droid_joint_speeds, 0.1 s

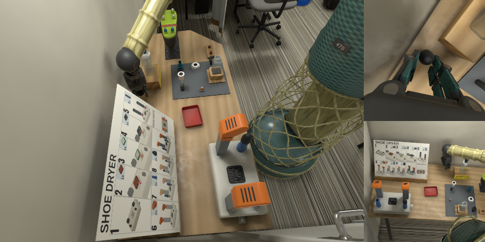R joints 106 30 45 75 -73 -64 123, 906 -301 67, 2 -15 -99, -100 -4 -1, 32. Torso joints 671. Base. Camera 878 317 754, -13 -49 -86, -93 36 -7

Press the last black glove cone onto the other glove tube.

[0.29, 0.01, 0.07, 0.17, 0.03, -0.26, -0.04, 0.81, -0.003, 0.000, 0.000, 0.00]
